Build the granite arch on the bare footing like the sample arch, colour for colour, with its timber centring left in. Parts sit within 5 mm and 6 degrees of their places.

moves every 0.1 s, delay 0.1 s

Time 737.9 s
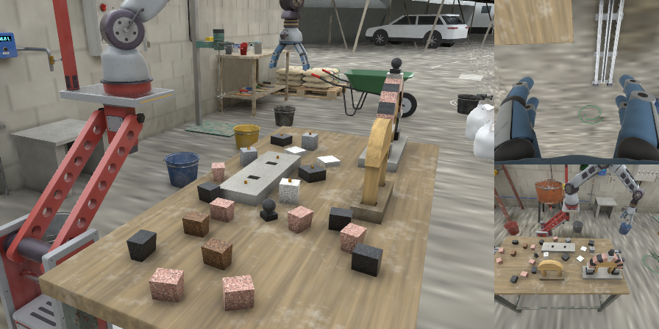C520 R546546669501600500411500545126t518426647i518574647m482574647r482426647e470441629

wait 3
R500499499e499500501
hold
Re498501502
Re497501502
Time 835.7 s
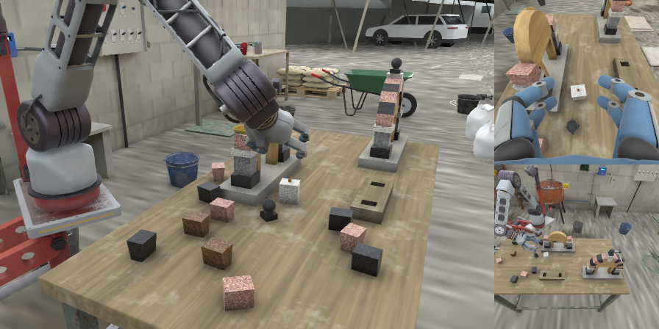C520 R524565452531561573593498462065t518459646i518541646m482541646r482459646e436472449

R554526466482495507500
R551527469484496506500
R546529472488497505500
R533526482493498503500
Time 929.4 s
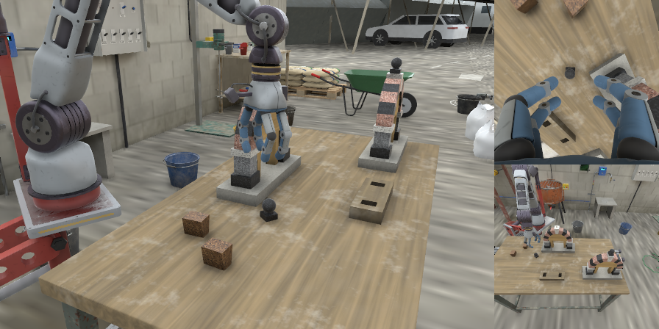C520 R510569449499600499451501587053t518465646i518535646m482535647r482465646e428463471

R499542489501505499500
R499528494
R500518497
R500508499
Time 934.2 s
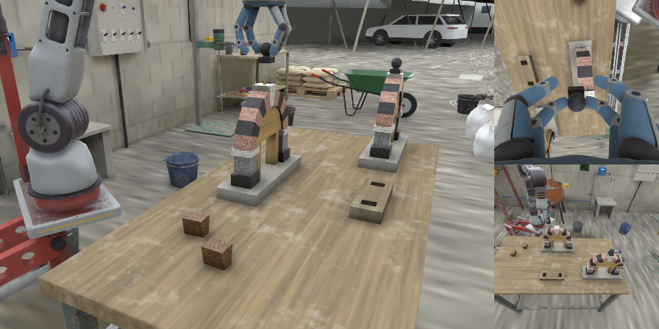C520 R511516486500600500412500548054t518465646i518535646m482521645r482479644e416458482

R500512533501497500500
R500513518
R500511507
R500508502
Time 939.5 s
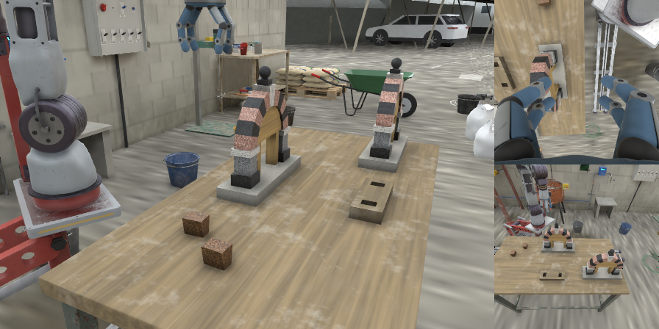C520 R477516496499600503412498547075t518454646i518545646m482545646r482455646e384453481

hold
hold
hold
hold
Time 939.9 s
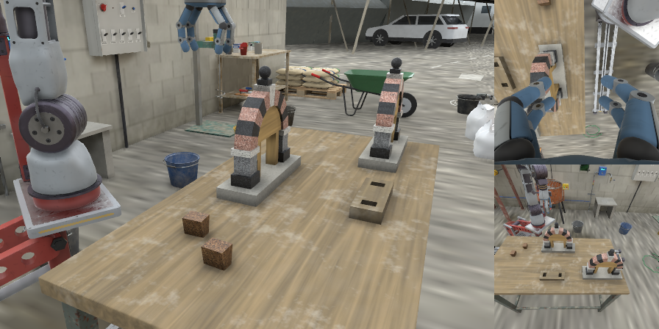C520 R477516496499600503412498547075t518454646i518545646m482545646r482455646e384453481

done
